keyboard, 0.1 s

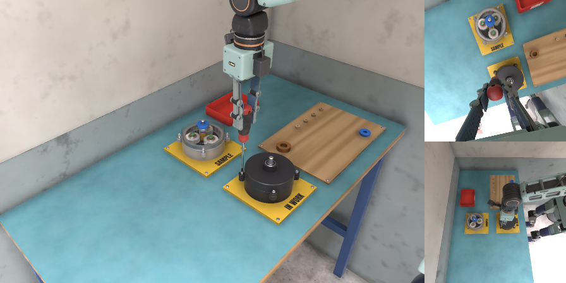R 73 488 743, 0 100 0, 75 1 66, 31. Base. Camera 1583, -1 60 80, 100 1 0

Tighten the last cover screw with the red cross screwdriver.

> d1 e12 x31
